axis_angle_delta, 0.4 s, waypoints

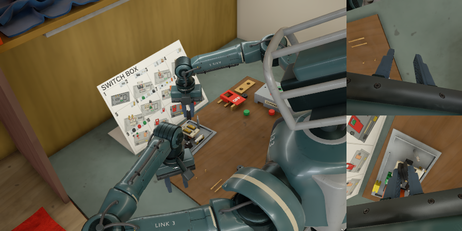R 574 -83 111, 0 0 -100, -74 -68 0, 16. L 340 199 143, 0 0 -100, 46 89 0, 39. Base. Camera -182 577 957, 61 -47 -64, -68 -72 -12

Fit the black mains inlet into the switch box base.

right position: 3.1 -0.5 -1.2; rotation: 0.00 0.01 -1.00 27.8; gripper: 1.1
left position: 0.0 0.0 0.0
base: 0.0 0.0 0.0
